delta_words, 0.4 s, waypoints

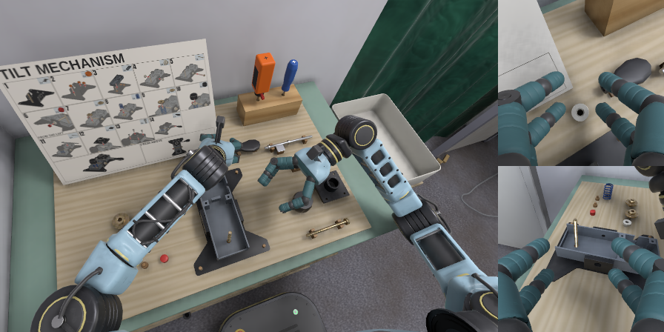R 117 542 229, -75 43 -51, -57 0 82, 59, tips 19 -38 131, 19 37 131, -19 38 131, -19 -38 131. L -8 617 396, 12 70 70, 98 0 -18, 33, tips 19 25 131, 19 -24 131, -19 -25 131, -19 24 131. Base. Camera 692, 9 87 48, 99 -11 0

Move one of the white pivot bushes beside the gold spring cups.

R right 0 tipaway 0 open 1t500500500i500500500m500500500r500499500 L left 2 down 34 tipaway 0 open 1t500499500i500500500m500500500r500501500 B500500500
